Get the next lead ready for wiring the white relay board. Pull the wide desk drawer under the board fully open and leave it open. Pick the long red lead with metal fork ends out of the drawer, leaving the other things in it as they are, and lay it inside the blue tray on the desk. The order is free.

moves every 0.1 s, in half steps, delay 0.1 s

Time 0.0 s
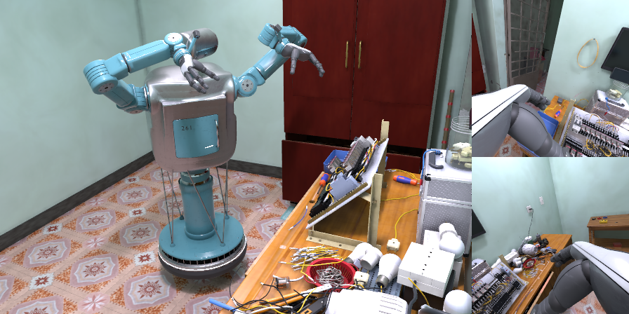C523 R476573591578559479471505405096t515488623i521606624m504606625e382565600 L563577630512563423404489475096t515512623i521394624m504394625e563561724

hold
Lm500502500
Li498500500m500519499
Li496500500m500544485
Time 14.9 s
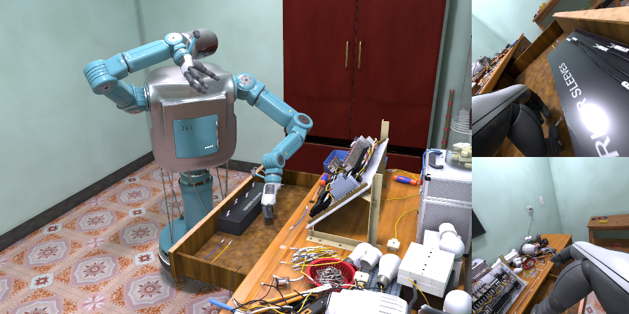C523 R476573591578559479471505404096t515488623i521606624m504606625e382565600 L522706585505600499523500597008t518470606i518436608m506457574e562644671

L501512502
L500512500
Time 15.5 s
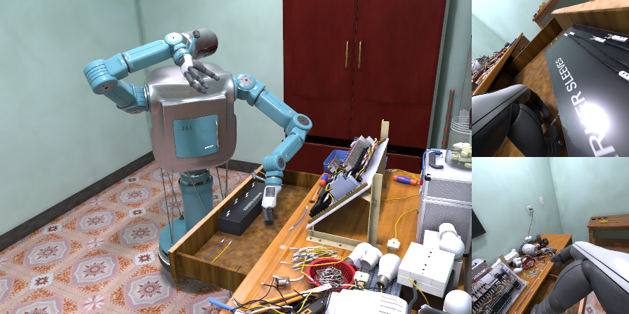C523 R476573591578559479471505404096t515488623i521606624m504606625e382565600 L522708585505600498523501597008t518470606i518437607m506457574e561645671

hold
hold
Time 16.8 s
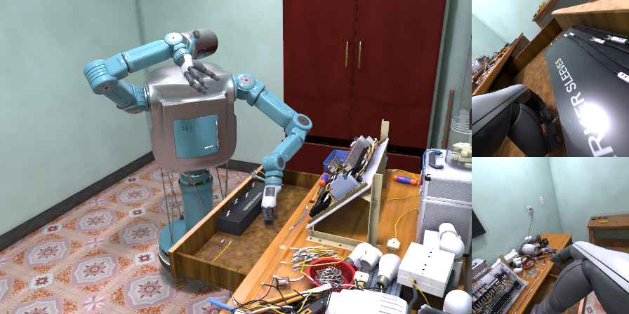C523 R476573591578559479471505404096t515488623i521606624m504606625e382565600 L522708585505600499523500597000t518464606i519445607m506457574e561645671

Lt500497500i500504500
Lt500497500
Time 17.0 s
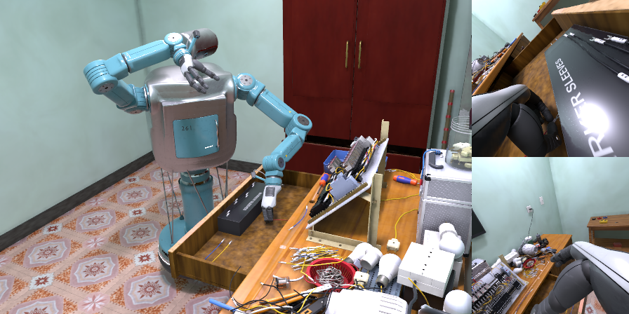C523 R476573591578559479471505404096t515488623i521606624m504606625e382565600 L522708585505600499523500597000t518463606i519447608m506457574e561645671

Lt500500499i500501500
Lt501498498i501503498m500499498
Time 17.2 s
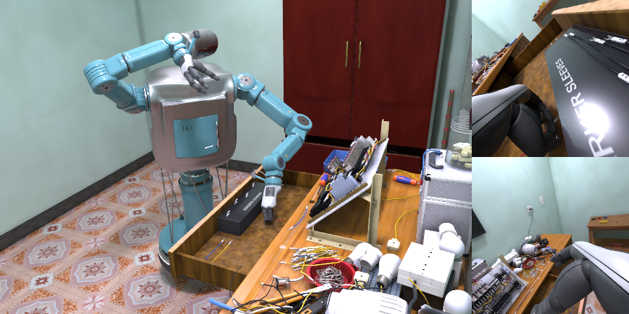C523 R476573591578559479471505404096t515488623i521606624m504606625e382565600 L522708585505600499523500597000t517462607i519447608m506457574e561645671

Lm500500497
Lt501497498m500500497
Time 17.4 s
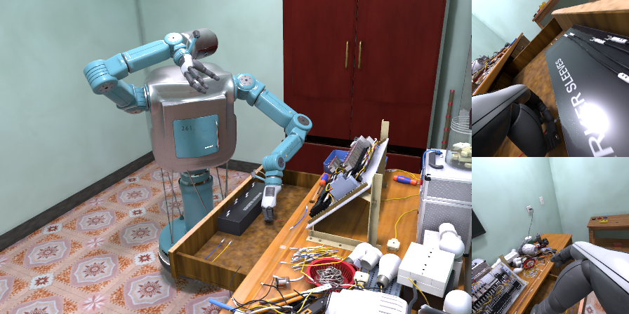C523 R476573591578559479471505404096t515488623i521606624m504606625e382566600 L522708585505600499523500597000t518462606i519447607m506457573e561645671

L500502500t500496499i500504499m500500497
Lt500496498m500500497
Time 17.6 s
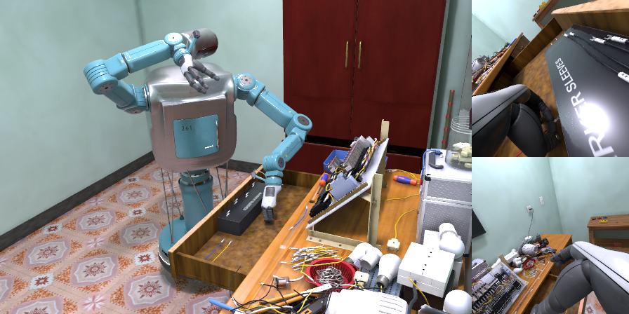C523 R476573591578559479471505404096t515488623i521606624m504606625e382565600 L522708585505600499523500597000t518462606i520447607m506457571e561645671

Lt500495498i500505498m500500497
L500502500t501494497i501505497m500500497
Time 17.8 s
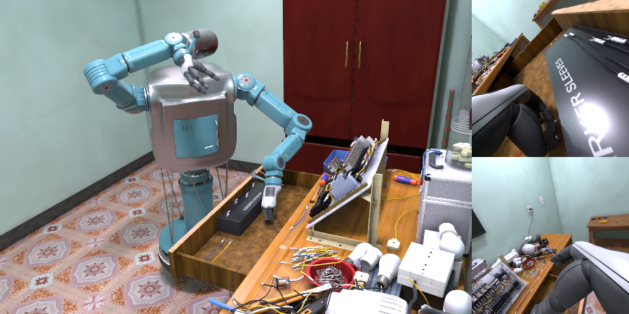C523 R476573591578559479471505404096t515488623i521606624m504606625e382565600 L522708585505600499523500597000t517463606i519448608m506457569e561645671

L494500505
L487496509m500500497
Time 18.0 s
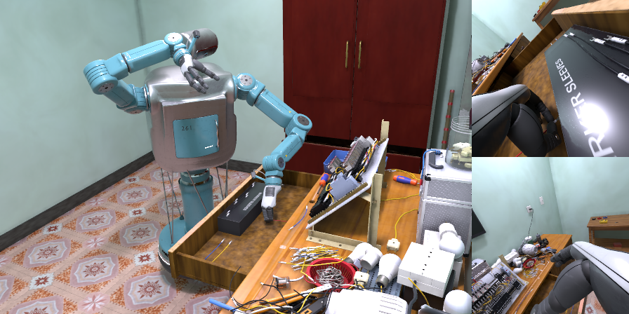C523 R476573591578559479471505404096t515488623i521606624m504606625e382566600 L522708585505600499523500597000t517463606i519448608m506457567e561645671

L482486509
L483472506m500500497
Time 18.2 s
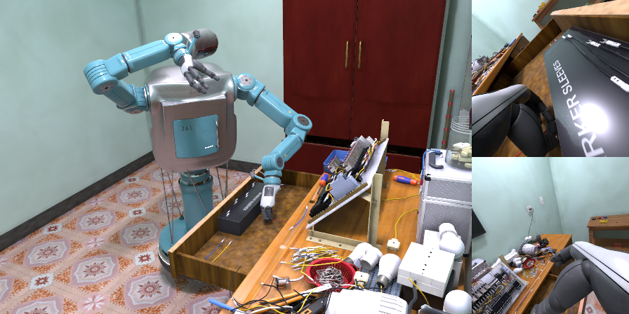C523 R476573591578559479471505404096t515488623i521606624m504606625e382566600 L520707586505600499523500597000t517463606i519448608m506457566e561646671

L484454508
L484442508
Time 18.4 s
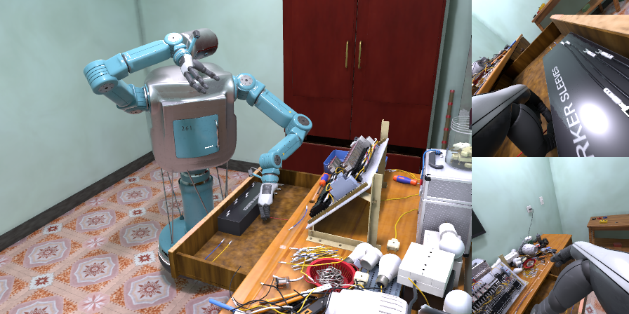C523 R476573591578559479471505404096t515488623i521606624m504606625e382565600 L518704587505600499523500597000t517463606i519448608m506457564e562645671

L486446507m500499499
L489458505
